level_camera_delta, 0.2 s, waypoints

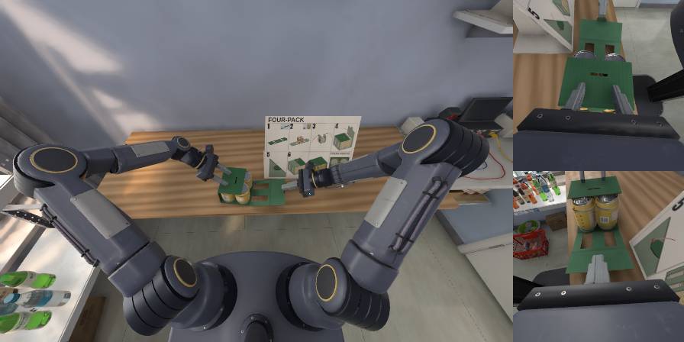R 124 637 391, -82 57 10, 12 0 99, 0. L -129 604 420, 70 71 -9, -12 0 -99, 47. Base. Head 0 53. Camera 717, 0 80 60, 100 0 0

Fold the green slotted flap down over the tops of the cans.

R507532499500500503500 L501501500 B500500500
